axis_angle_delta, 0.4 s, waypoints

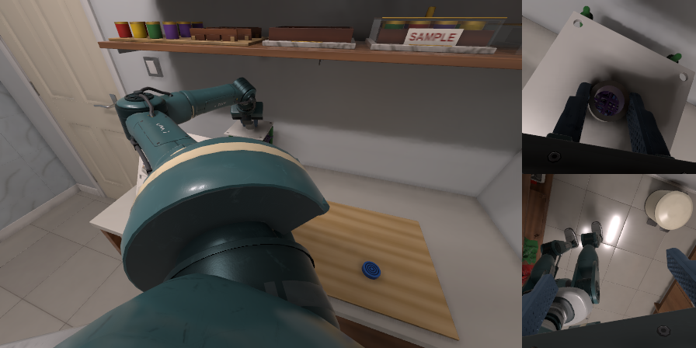R 284 -304 478, 0 0 -100, 0 -100 0, 110. L 174 832 257, 18 62 -77, 96 -28 1, 36. Base. Head 77 38. Camera 49 84 589, 18 77 -62, 97 -22 0

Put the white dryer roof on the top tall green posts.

right position: 0.0 0.0 0.0
left position: 1.0 2.4 -0.1; gripper: 2.7
base: 0.0 0.0 0.0
head: -0.1 0.0
